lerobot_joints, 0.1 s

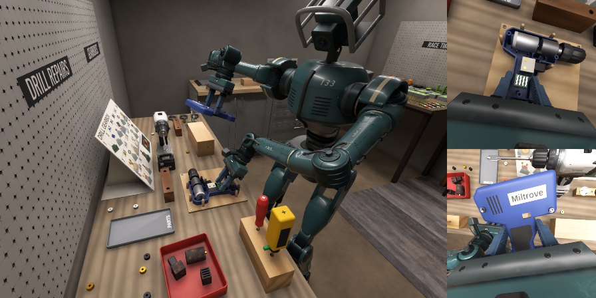R joints 107 62 -84 131 87 -92 -112, 405 -223 300, 41 0 -91, 0 -100 0, 57. L joints 71 9 -101 99 34 -73 85, 455 -77 47, 54 -18 -82, -30 -95 1, 40. Torso joints 425. Base. Camera 844 475 592, -51 -70 -50, -82 57 3
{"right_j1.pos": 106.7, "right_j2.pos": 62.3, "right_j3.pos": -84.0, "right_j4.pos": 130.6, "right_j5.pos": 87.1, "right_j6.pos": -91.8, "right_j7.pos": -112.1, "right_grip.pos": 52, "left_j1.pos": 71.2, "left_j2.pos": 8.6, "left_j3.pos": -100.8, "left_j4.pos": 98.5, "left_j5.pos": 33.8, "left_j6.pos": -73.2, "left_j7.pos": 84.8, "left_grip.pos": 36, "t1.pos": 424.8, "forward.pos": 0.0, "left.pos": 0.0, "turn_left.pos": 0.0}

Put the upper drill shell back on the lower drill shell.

{"right_j1.pos": 106.1, "right_j2.pos": 62.0, "right_j3.pos": -84.4, "right_j4.pos": 130.4, "right_j5.pos": 86.6, "right_j6.pos": -91.6, "right_j7.pos": -111.5, "right_grip.pos": 43, "left_j1.pos": 71.5, "left_j2.pos": 8.7, "left_j3.pos": -100.4, "left_j4.pos": 98.9, "left_j5.pos": 34.3, "left_j6.pos": -73.6, "left_j7.pos": 84.6, "left_grip.pos": 36, "t1.pos": 424.9, "forward.pos": 0.1, "left.pos": -0.3, "turn_left.pos": 0.0}
